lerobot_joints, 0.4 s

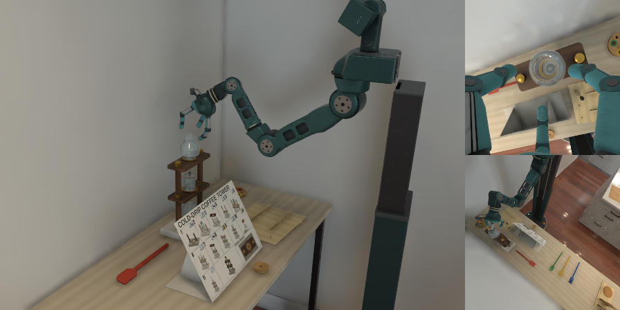R joints 8 47 98 25 -89 146, 677 -42 453, 41 -6 -91, -77 -55 -31, 85, tips 0 -51 152, 44 25 152, -44 26 153. Torso joints 756. Base. Camera -160 1765 1094, 33 -88 -35, -93 -36 3
{"j1.pos": 8.4, "j2.pos": 47.2, "j3.pos": 98.5, "j4.pos": 24.9, "j5.pos": -88.8, "j6.pos": 145.6, "grip.pos": 57, "thumb_x.pos": 0.0, "thumb_y.pos": -50.7, "thumb_z.pos": 152.5, "index_x.pos": 43.6, "index_y.pos": 25.2, "index_z.pos": 152.3, "middle_x.pos": -44.3, "middle_y.pos": 25.6, "middle_z.pos": 152.6, "t1.pos": 755.8, "forward.pos": 0.0, "left.pos": 0.0, "turn_left.pos": 0.0}

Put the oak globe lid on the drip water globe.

{"j1.pos": 6.8, "j2.pos": 38.3, "j3.pos": 118.2, "j4.pos": 33.3, "j5.pos": -102.8, "j6.pos": 143.2, "grip.pos": 41, "thumb_x.pos": 0.0, "thumb_y.pos": -42.3, "thumb_z.pos": 151.7, "index_x.pos": 34.8, "index_y.pos": 19.5, "index_z.pos": 151.0, "middle_x.pos": -34.2, "middle_y.pos": 19.4, "middle_z.pos": 151.3, "t1.pos": 755.7, "forward.pos": 0.2, "left.pos": 0.0, "turn_left.pos": 0.0}
